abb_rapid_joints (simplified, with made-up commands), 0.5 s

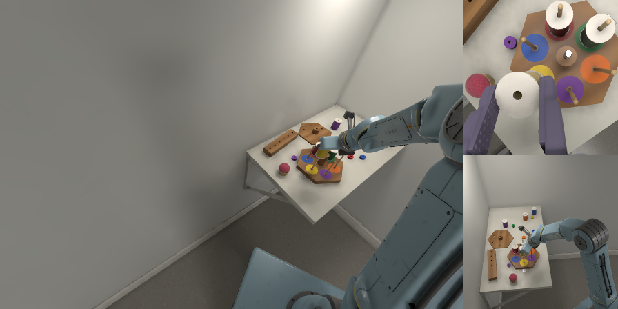R joints -6 22 -3 117 54 22 95, 583 81 171, 49 29 -82, 49 -87 -1, 37. Torso joints 521. Base. Camera 10 218 655, 59 28 -76, 43 -90 0
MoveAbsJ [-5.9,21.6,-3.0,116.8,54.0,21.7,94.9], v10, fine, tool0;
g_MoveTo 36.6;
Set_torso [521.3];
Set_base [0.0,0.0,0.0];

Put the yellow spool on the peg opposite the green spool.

MoveAbsJ [-4.7,22.7,-1.2,117.3,57.4,19.6,92.9], v20, fine, tool0;
g_MoveTo 0.5;
